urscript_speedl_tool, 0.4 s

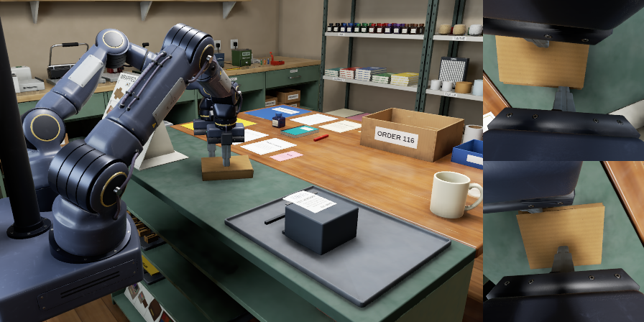R -55 436 1210, -1 99 11, 99 0 11, 0. L -106 442 1291, 1 99 -10, -99 0 -12, 0. Base. Camera 481, -1 34 94, 100 2 0

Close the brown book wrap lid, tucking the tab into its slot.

speedl(in_tool([0.046, -0.001, 0.001, 0.00, 0.66, 0.00]), a=5) # right
rq_move(255) # right
speedl(in_tool([0.000, 0.000, 0.000, 0.00, 0.00, 0.00]), a=5) # left
rq_move(254) # left
set_base([0.000, 0.000, 0.000])
